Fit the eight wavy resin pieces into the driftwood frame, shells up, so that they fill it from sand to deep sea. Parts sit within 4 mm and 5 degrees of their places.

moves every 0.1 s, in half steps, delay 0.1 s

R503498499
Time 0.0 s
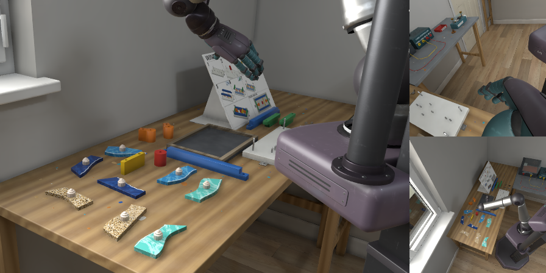C520 R524549518518569570592515463096t515488623i521606624m504606625r487607622l472604602e555461464

Rm500498500
Ri498500500m500481499r500489501l500498501
Ri496500500m500456485r500458494l502476507
Ri495500500m502445462r502437467l506446496
Rm502458456r503449447l507439468
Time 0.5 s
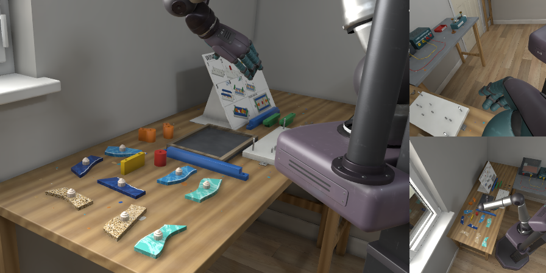C520 R524549518518569570592514463081t515488623i517606624m504562610r488563614l474578609e555461464

Ri498500500m502482468r502476456l505461455
Rr501496479l501489465
Rm500499494l500501483
Rm500500496r500500498
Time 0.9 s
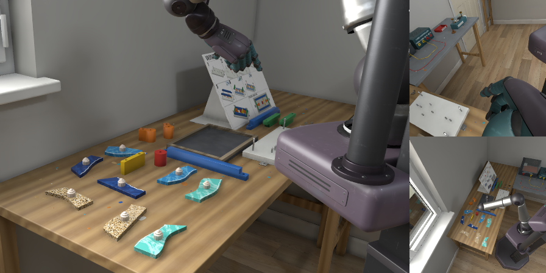C520 R524549518518569570592514463072t515488623i516605624m506544577r490539570l478539563e555461464

R504500498r500501496l501500497
R504504500502502504500
R506508502503506507500r500500498
R508516503507510512500r500500499
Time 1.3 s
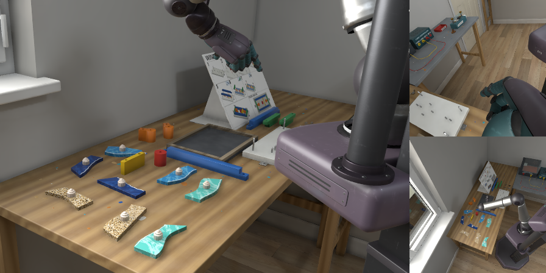C520 R524549518517569571591516462072t515488623i516605624m506544575r490540567l479539560e555461464

R510524504508516517500
R511534505511522524500
R513540506515528529500
R516548505519534533500
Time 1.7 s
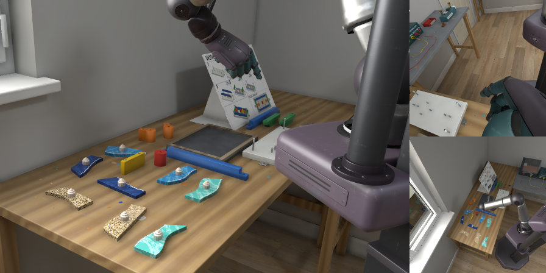C520 R525554520518566573584528454072t515488623i516605624m506544575r490540566l479539560e555461465

R517554504520540539500
R518560502521548542500
R519564503522556547500
R521568501523564550500e510504521
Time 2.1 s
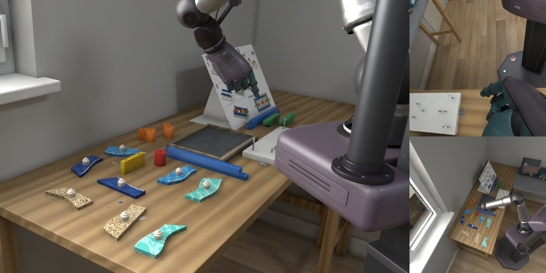C520 R528563520522562575561551440072t515488623i516605624m506544575r490540566l479539560e555462467

R521572497525572554500e512504522
R520574494525582554500e514504523
R519576493524590556500e512506522
R515576491523598557500e512506522
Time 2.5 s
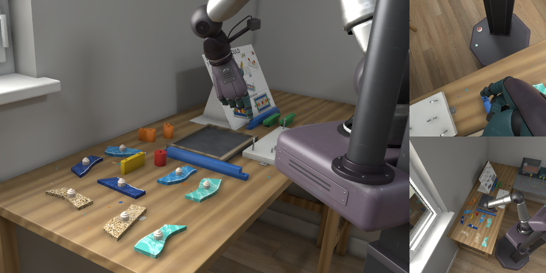C520 R531575520537560571514572432072t515488623i516605624m506544575r490540566l479539560e557462470

R514576490522604559500e513504520
R509572489522612559500e515504521
R507568493519618560500e517504522
R502562497516624560500e517506522
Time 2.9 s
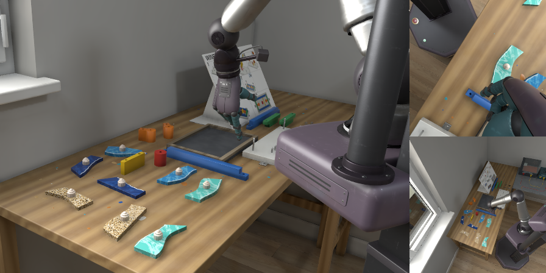C520 R533588518554567551453574453072t515488623i516606624m506544575r490540566l479539560e559463474

R499556502513626561500e518506521
R496548507512628560500e519506522
R495540516511630561500e519506522
R497532524508630562500e519506522
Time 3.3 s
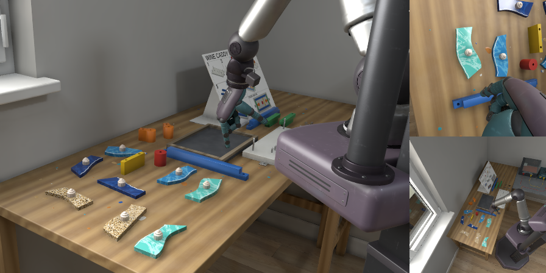C520 R533597517553583516415553508072t515488623i516606624m506544575r490540566l479539560e561464477

R498524532508628562500e519506522
R505514541506626561500
R508506548505622563500
R513498554505618563500
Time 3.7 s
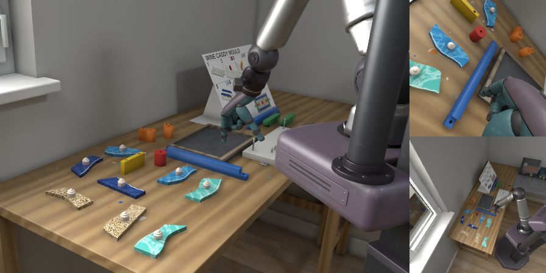C520 R531601522523597491430523568072t515488623i516606624m506544575r490540566l479539560e564465480

R523492557506612561500e519506519
R531486560506604558500e515506517
R539480558507596556500e515506514
R543476556508588555500e513506513
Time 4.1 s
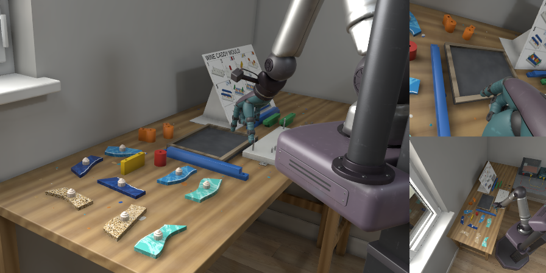C520 R534599532483598492477504597072t515488623i516606624m506544575r490540566l479539560e568466483

R548474552509582553500e513506513
R551474547509574549500e511506512
R550474541510566544500e511504512
R548474533510556540500e511504509
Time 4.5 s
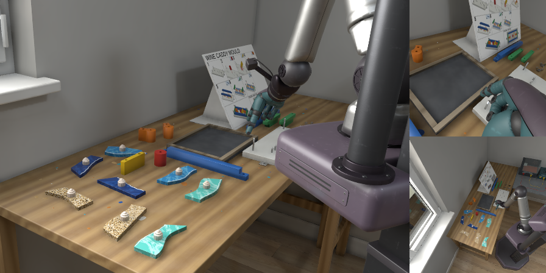C520 R540595541456589510520499598072t515488623i516606624m506544575r490540566l479539560e570467485

R544476528509548534500e509504508
R540478523509540530500e507504507
R533482519508530521500e504502505
R526486512506522516500
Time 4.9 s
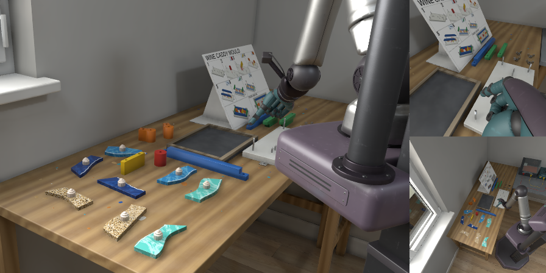C520 R547591546446580527544500590072t515488623i516606624m506544575r490540566l479539560e572467486

R517490506504514509500
hold
hold
hold
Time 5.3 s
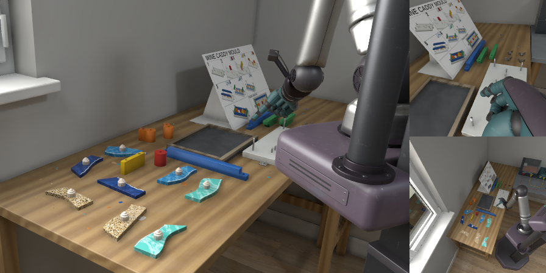C520 R548590547444577531549500587072t515488623i516606624m506544575r490540566l479539560e572467486

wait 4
R502498497
hold
hold
hold
R481506488502498501500t500505501i500495501
R457516475502496501500t500512501i500489501
R424528459502490504500t500513501i500487501
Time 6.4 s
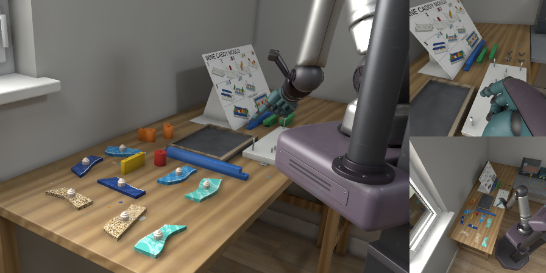C520 R547590546444577531549500587067t515491624i516602625m506544575r490540566l479539560e570468487

R403536448504484505500t500513500i500486500
R390542439504476509500t500512500i500487500
R384544436504470512500t500513500i500487500
R384544436505464518500t500513500i500487500
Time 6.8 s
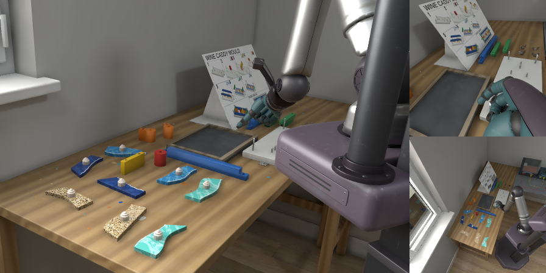C520 R531596538439574527540500592042t515507624i516584625m506544575r490540566l479539560e561474492

R388544438506460520500t500511500i500488500
R393542441506456520500t500509500i500489500e462572549
R398538444504454519500t500509500i500496500e466570542
R402536449502452515500t500502500i499497500
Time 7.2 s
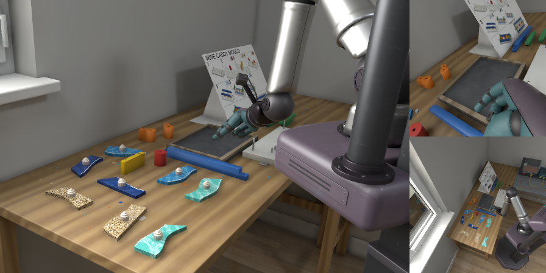C520 R512603528427567514519500598021t515521624i516570625m506544574r490540566l479539560e555486500

R405534451500452512500t500503500
R409534454500452507500t500502499i500496499l500500499
R412532456499452502500t501513497i502487497m500500497r500500497l500500498
R415530458500450496500t500504499i500496499m500500499r500500499l500500499
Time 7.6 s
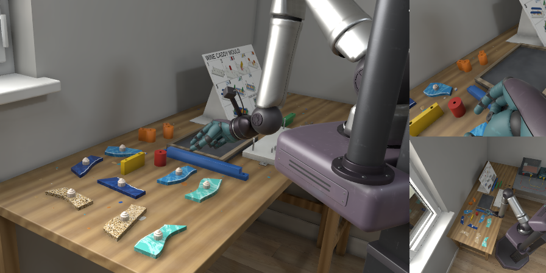C520 R496609519422562494492500600015t515525624i515567625m506544574r490540566l479539560e551494504

R419526460503450492500t501510498i501491498m500500498r500500498l500500498
R424524463504452490500t499495502i498507502m500500502r500500501l500500501
R427522465504454490500i499506502e473516494
R440518471503460492500
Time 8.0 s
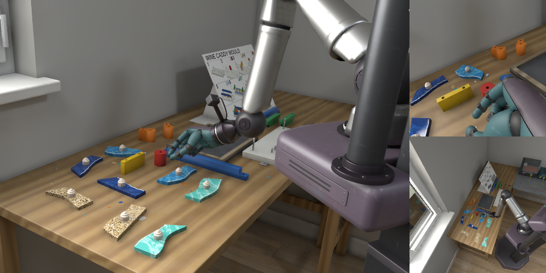C520 R483614512429566474465500594008t516531623i516563624m506544573r490540565l479539559e547497504

R453514477502468497500
R474508486501480498500i500501500
Rt500499500
hold
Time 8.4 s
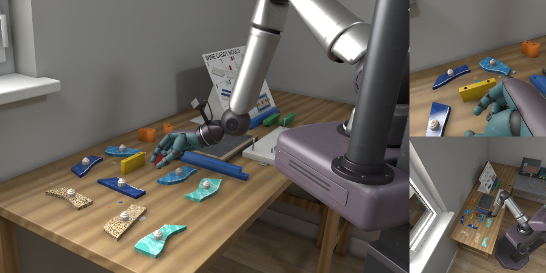C520 R475616508436568463450500586014t515526625i515567626m506544574r490540566l479539559e545499504

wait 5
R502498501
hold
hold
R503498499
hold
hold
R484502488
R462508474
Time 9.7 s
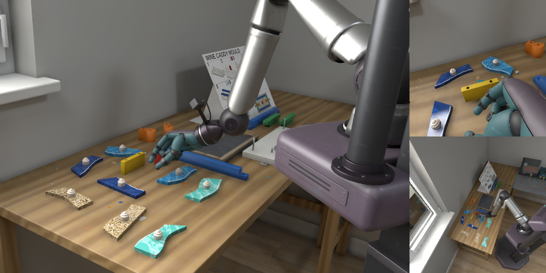C520 R475616509437568463449500586015t515526625i515567625m506544575r490540566l479539559e545499504

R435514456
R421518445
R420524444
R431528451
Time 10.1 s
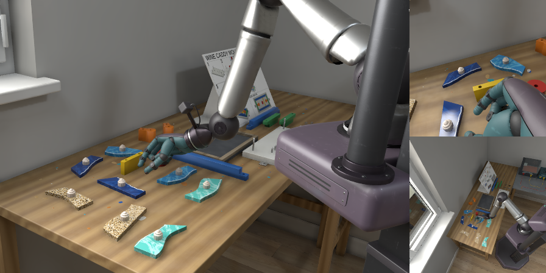C520 R465619502437568463449500586015t515526625i515567625m506544575r490540566l479539559e536502500

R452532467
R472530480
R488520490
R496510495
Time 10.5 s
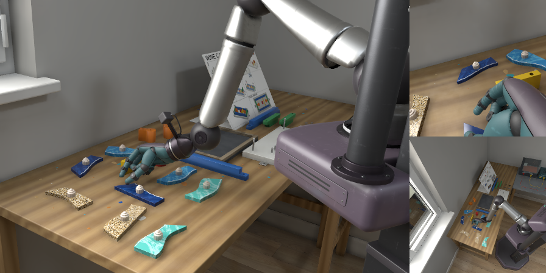C520 R456624497437568463449500586015t515526625i515567625m506544575r490540566l479539559e530508498

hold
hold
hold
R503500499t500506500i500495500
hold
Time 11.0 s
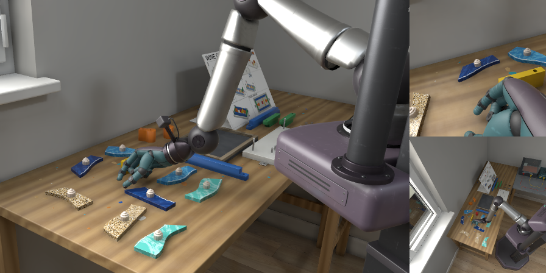C520 R456625497437568463449500586015t515526625i515567625m506544575r490540566l479539559e530508498

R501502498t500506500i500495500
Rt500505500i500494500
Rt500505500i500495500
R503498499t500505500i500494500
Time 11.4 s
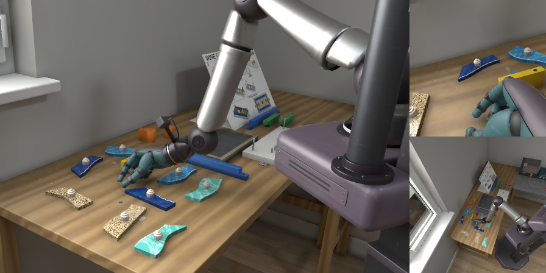C520 R456625496437568463449500586004t515533625i515560626m506544574r490540566l479539559e529509498

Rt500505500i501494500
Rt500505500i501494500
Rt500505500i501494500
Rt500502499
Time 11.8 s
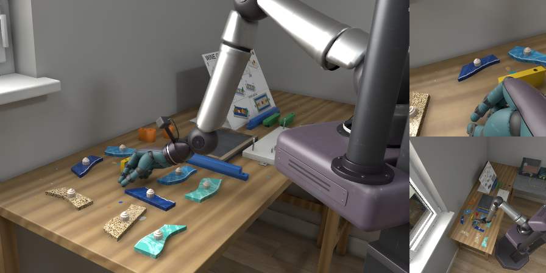C520 R456625496437568463449500586000t515539625i516554626m506544574r490540566l479539559e530509498

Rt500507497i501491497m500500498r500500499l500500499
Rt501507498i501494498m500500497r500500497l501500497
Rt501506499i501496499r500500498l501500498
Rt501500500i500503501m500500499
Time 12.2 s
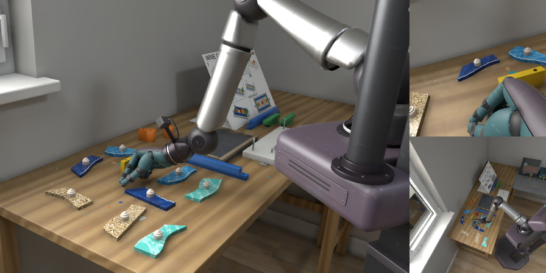C520 R456625496437568463449500586000t515539625i517550625m506544572r490540564l479539558e530509498

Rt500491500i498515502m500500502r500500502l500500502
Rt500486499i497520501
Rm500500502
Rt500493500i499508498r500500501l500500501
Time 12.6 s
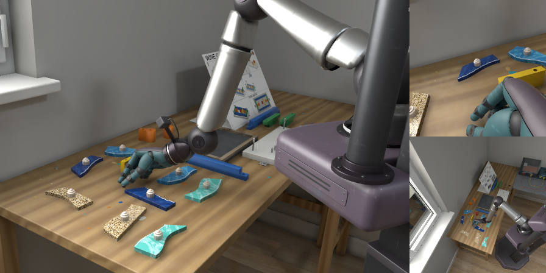C520 R456625496437568463449500586009t515530624i515564628m506544574r490540565l479539559e530509498

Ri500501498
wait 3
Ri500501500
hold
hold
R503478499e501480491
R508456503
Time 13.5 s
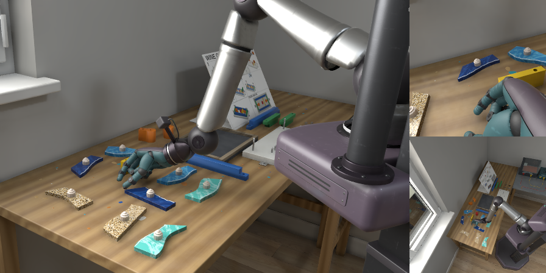C520 R456625496437568463449500586015t515525625i515568625m506544574r490540566l479539560e530508497

R529438511
R553436522
R577456532
R588480540
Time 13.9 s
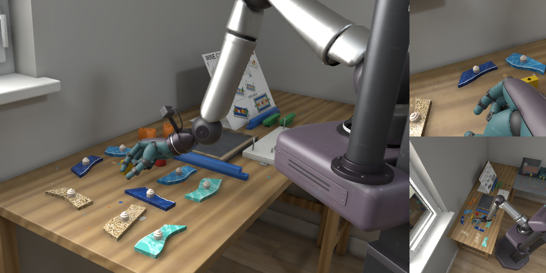C520 R461617499437568463449500586015t515525625i515568625m506544574r490540566l479539560e536499498

R583500537
R567508529
R541506517
hold
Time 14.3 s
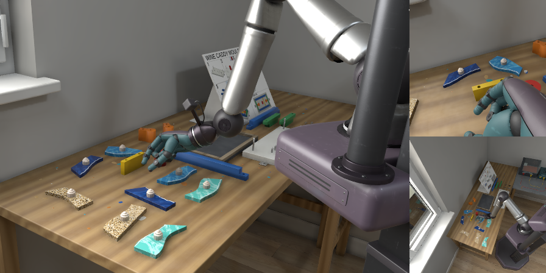C520 R473616504437568463449500586015t515525625i515568625m506544574r490540566l479539560e544499503

hold
hold
hold
R503478499
R509458496e512460481
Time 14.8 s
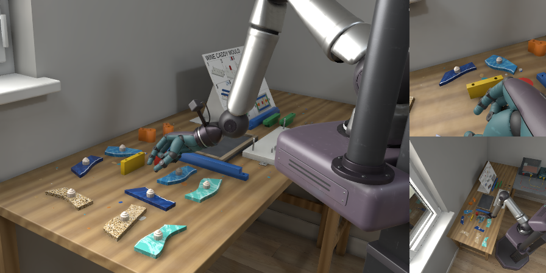C520 R474616505437568463449500586015t515525625i515568625m506544574r490540566l479539560e544498503

R529438488
R556438476
R583458467
R599486461
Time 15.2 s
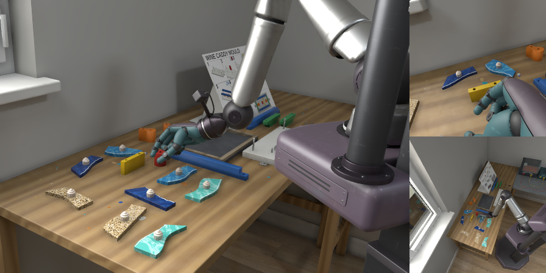C520 R479608503437568463449500586015t515525625i515568625m506544574r490540566l479539560e549489500

R599522461
R588546463
R565556473
R546552480
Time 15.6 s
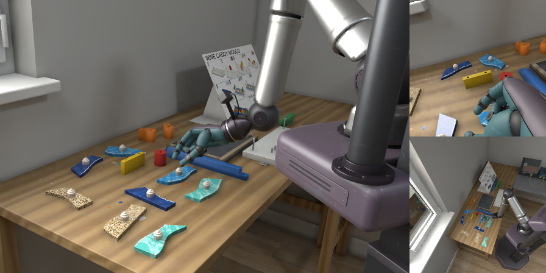C520 R494611497437568463449500586015t515525625i515568625m506544574r490540566l479539560e552493504

R526534488
hold
hold
hold
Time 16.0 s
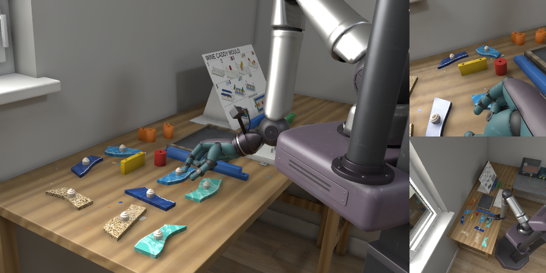C520 R499617495437568463449500586015t515525625i515568625m506544574r490540566l479539560e552498507

hold
R480504490
R455508478
R425512462e437518476
R405516451e423522468
